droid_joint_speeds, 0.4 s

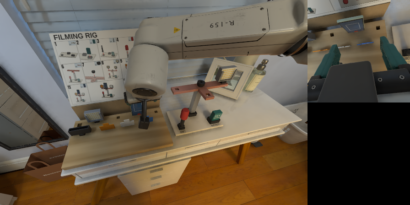R joints 21 105 -96 103 -112 67 -106, 840 264 957, 56 17 -81, 29 -96 0, 84. Torso joints 329. Base. Head 4 44. Camera 524 201 1253, 71 5 -70, 7 -100 0

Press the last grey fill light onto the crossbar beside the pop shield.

[-0.62, -0.15, -0.10, -0.44, -0.13, 0.12, 0.17, 0.11, 0.000, 0.000, 0.000, 0.000, 0.00, 0.00]
